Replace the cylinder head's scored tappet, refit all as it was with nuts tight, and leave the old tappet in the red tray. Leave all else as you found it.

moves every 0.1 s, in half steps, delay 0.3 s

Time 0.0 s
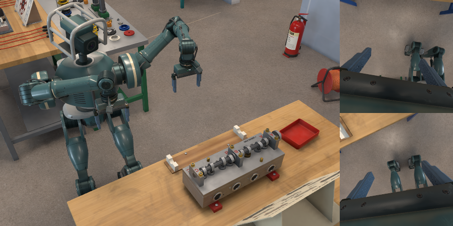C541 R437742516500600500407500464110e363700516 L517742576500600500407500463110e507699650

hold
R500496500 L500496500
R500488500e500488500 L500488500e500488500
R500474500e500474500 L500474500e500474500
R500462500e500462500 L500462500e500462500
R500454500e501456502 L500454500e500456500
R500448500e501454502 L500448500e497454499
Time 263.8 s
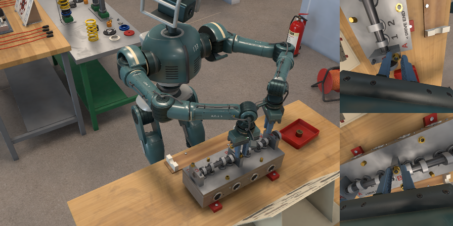C541 R564754479499600500416499446022e490701491 L598754514500600500475500597022e625702584

R500500500500394500500 L500500500500394500500
R500500500500392500500 L500500500500392500500
R500500500502390499500e497494499 L500500500500392500500e502496499
R500500500500390500500 L500500500500392500500
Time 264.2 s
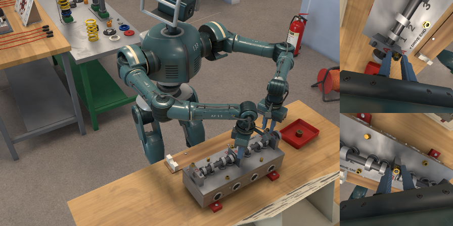C541 R564754479499600500481500402022e490700491 L599754514500600500413500549022e625702584

R500498500499394498500 L500498500500392500500
R501498502500392500500 L500500500500392500500
R499502498500394500500 L500502500500394500500
R502502499500392500500e500496500 L500500500500392500500e502496499
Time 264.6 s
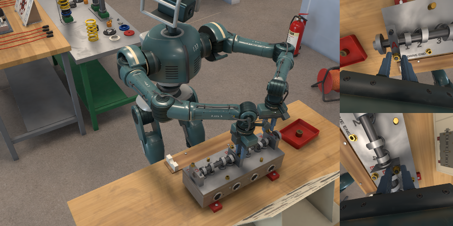C541 R564754479500600500558500419022e490700490 L599754514501600500404501471022e625702584

R500500500500394500500 L500500500500392500500
R500498500500392500500 L500498500500392500500
R500500500500394500500 L500500500500394500500
R500500500500400500500e498498501 L499500498500400500500
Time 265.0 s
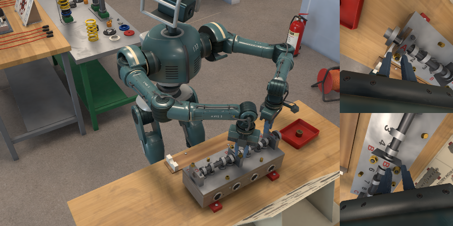C541 R564754479500600500599500486022e490700491 L599754514501600500455501411022e625702584

R500500500500436500500 L500500500500436500500
R500500500500476500500
hold
R500500500500500500478 L500500500500500500478
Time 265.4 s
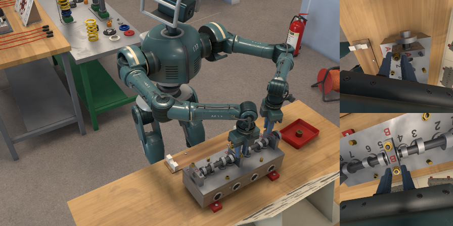C541 R564754479499600500583501556022e491700491 L598754513500600501527500404022e624703584

hold
hold
hold
hold
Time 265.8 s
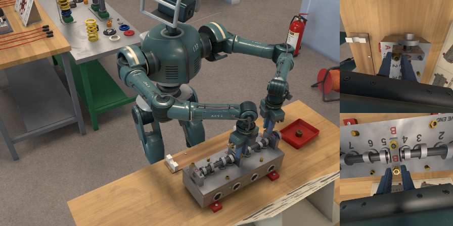C541 R564754479499600500580501560014e491700491 L599754514500600501531500405017e624703584

hold
R500500500500544500500 L500500500500544500500e500496500
R500500500500586500500 L500500500500586500500
R500500500500600500500 L498500501500600500500
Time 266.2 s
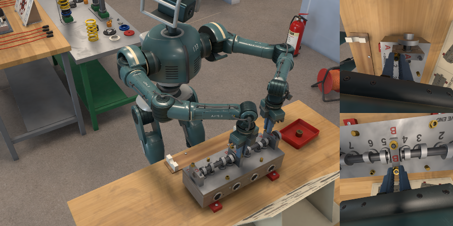C541 R564754479499600500580501560012e491700491 L599754513500600500531500405012e624703584

R500500500500602500500e497498499 L498500501500602500500e503494501
R500500500500604500500 L498502501500604500500
R500500500500604500500 L498502501500604500500
R500500500500602500500 L500502500500602500500
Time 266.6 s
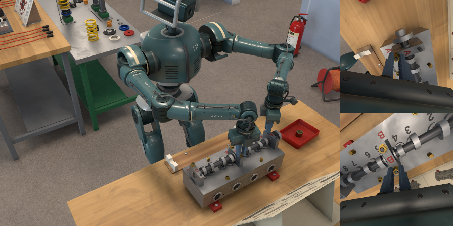C541 R564754479499600500600501505012e490700491 L599754513501600500473500404012e625702584

R500500500500604500500e498496501 L501502502501604502500
R500500500500604500500 L501502502500604500500
R500500500500604500500 L501502502502604499500e500496500
R498500501501602502500 L501502502502602499500
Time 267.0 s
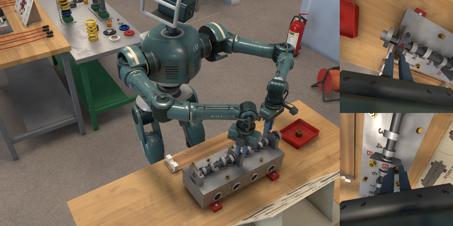C541 R564754479500600500575500433012e490700491 L599754513501600500413500450012e625702584

R498500501501604502500 L501502502502604499500
R498500501501602502500 L501502502500602500500
R498500501501604502500e500498500 L501502502500604500500e502494499
R498500501501604502500 L501502502500604500500
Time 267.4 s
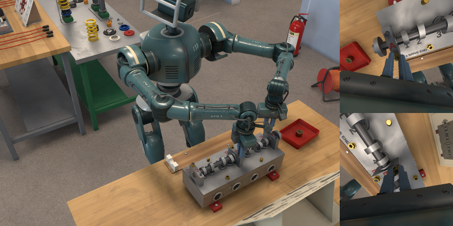C541 R564754479500600500508500400012e490700490 L598754513500600500403500524012e625702584

R498500501501604502500 L501502502502604499500
R498500501501604502500 L501502502502604499500
R498500501500604500500e502498499 L501502502500602500500
R499500503500602500500 L501502502500602500500
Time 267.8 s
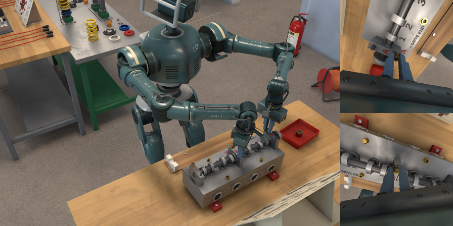C541 R564754478500600500436500424012e490701491 L598754513500600500448500585012e625702584

R499500503500602500500 L500502500500604500500
R499500503501602502500e500498500 L500502500500604500500e503494501
R501500502501596502500 L500502500500596500500
R501500502500562500500 L500502500500562500500
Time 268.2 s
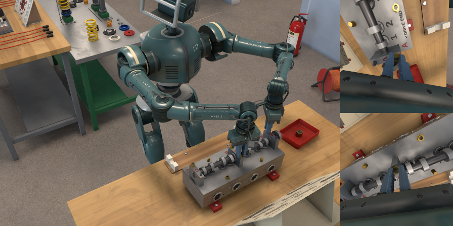C541 R564754478500600500401500490012e490701490 L598754513500600500522500598012e625702584

R500500500500526500500
hold
hold
R499500498500502500513 L500502500500502500513
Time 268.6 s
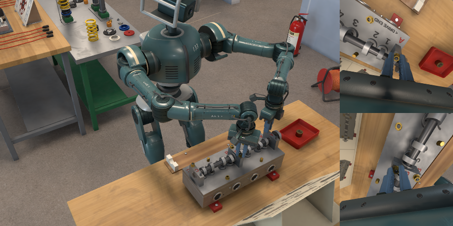C541 R564754479500600500410500543013e490701491 L599754513500600500570500572013e624701584

hold
R500500500
L500498500
hold
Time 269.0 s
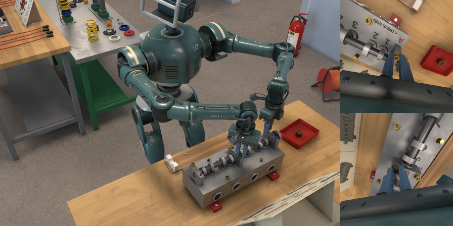C541 R564754479500600500410500544021e490701491 L598754513500600500570500571019e625702584

hold
L500500500
hold
hold
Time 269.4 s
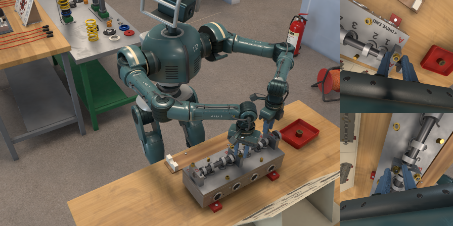C541 R564754479500600500410500545026e490701491 L598754514500600500571500571026e625702584

R500488500 L500486500
R500476500500498500500 L500472500500496500500
R497472499500490500500 L495470498500478500500
R496478495500480500500 L489478498500456500500
R491486488500456500500 L482488496500430500500
R488494485500430500500e489492493 L477496496500408500500e491494488
